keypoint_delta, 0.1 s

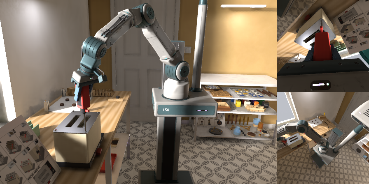R -232 281 861, -32 91 24, -60 0 -80, 42. Base. Camera 623, 0 29 96, 100 -1 0

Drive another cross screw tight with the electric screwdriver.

R499505500493499493505499509 B500500500
